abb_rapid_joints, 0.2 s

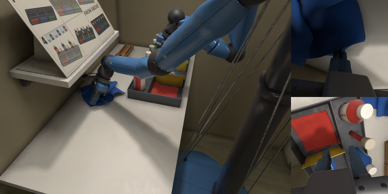R joints -15 -11 135 -2 -109 -79, 380 -143 196, 25 3 -97, 97 5 25, 40. L joints -20 32 43 -27 -66 -104, 635 108 23, 31 33 -89, -73 69 0, 3. Torso joints 767. Base. Camera 96 777 704, 28 -73 -62, -92 -38 3
T_ROB_R: MoveAbsJ [-15.1,-11.0,134.5,-2.1,-109.0,-78.7], vmax, fine, tool0;
T_ROB_R: g_MoveTo 40.2;
T_ROB_L: MoveAbsJ [-20.5,31.6,43.2,-27.3,-66.3,-103.6], vmax, fine, tool0;
T_ROB_L: g_MoveTo 3.0;
Set_torso [767.1];
Set_base [0.0,0.0,0.0];

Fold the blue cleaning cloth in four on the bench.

T_ROB_L: MoveAbsJ [-19.7,29.0,48.5,-26.8,-69.1,-104.1], vmax, fine, tool0;
T_ROB_L: g_MoveTo 4.3;
Set_base [-0.2,0.0,0.0];
